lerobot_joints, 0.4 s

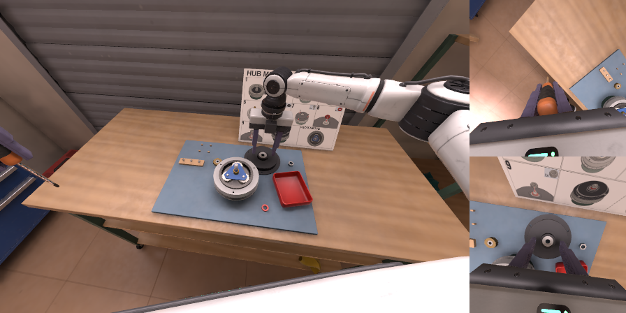R joints 89 32 -95 80 90 -84 63, 539 -180 69, 0 1 -100, -27 -96 -1, 62. L joints 114 71 -90 99 102 -111 71, 409 401 271, 0 0 -100, 64 -77 0, 29. Torso joints 382. Base. Head -8 49. Camera 147 -11 508, 65 -9 -75, -14 -99 0
{"right_j1.pos": 88.7, "right_j2.pos": 32.1, "right_j3.pos": -95.0, "right_j4.pos": 79.9, "right_j5.pos": 90.1, "right_j6.pos": -83.9, "right_j7.pos": 63.4, "right_grip.pos": 49, "left_j1.pos": 114.4, "left_j2.pos": 70.7, "left_j3.pos": -89.8, "left_j4.pos": 99.4, "left_j5.pos": 102.2, "left_j6.pos": -111.3, "left_j7.pos": 70.8, "left_grip.pos": 22, "t1.pos": 381.6, "forward.pos": 0.0, "left.pos": 0.0, "turn_left.pos": 0.0, "pan.pos": -8.2, "tilt.pos": 49.0}

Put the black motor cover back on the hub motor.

{"right_j1.pos": 86.8, "right_j2.pos": 31.9, "right_j3.pos": -95.4, "right_j4.pos": 79.3, "right_j5.pos": 88.8, "right_j6.pos": -82.2, "right_j7.pos": 63.3, "right_grip.pos": 49, "left_j1.pos": 114.5, "left_j2.pos": 70.7, "left_j3.pos": -89.8, "left_j4.pos": 99.4, "left_j5.pos": 102.2, "left_j6.pos": -111.3, "left_j7.pos": 70.8, "left_grip.pos": 0, "t1.pos": 381.7, "forward.pos": -0.1, "left.pos": 0.0, "turn_left.pos": 0.0, "pan.pos": -8.2, "tilt.pos": 49.0}
